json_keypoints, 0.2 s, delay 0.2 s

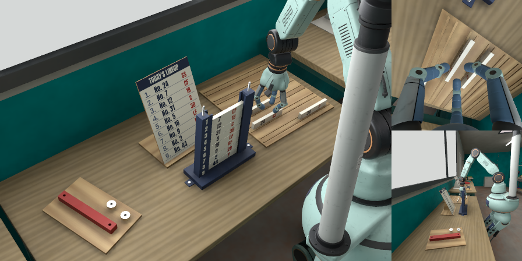R 396 -127 86, -1 0 -100, 100 -1 -1, 34, tips 0 -25 147, 21 13 147, -22 12 147. Base. Camera -317 796 1036, 55 -47 -69, -62 -78 3
{"arm": {"points": [397.7, -127.5, 205.8, 369.6, -126.7, 86.1, 423.3, -127.1, 85.6], "thumb": [0.0, -24.7, 146.6], "index": [21.4, 12.7, 146.5], "middle": [-21.6, 12.4, 146.6]}, "base": [0.0, 0.0, 0.000]}

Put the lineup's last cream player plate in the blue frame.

{"arm": {"points": [405.3, -131.8, 186.1, 378.4, -131.9, 66.2, 431.7, -132.4, 66.1], "thumb": [0.0, -25.1, 146.2], "index": [21.1, 12.6, 146.4], "middle": [-21.6, 12.3, 146.5]}}
